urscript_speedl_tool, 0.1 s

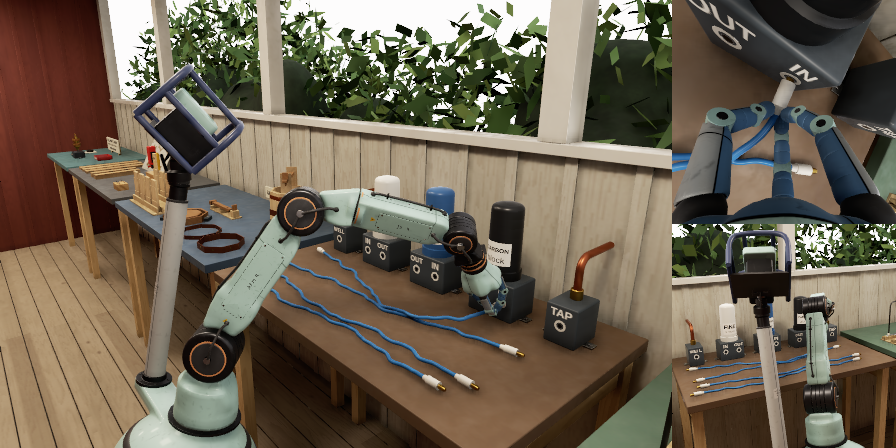R 378 552 1085, 45 85 27, 61 -8 -79, 3, tips 0 -21 145, 3 1 146, -5 -1 146. Base. Camera 607, -1 29 96, 100 2 0

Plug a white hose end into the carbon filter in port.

speedl(in_tool([0.027, -0.003, 0.022, 0.00, 0.00, 0.00]), a=5)
rq_move(162)
set_thumb([0.000, 0.000, 0.000])
set_index([0.000, 0.000, 0.000])
set_middle([0.000, 0.000, 0.000])
set_base([0.000, 0.000, 0.00])
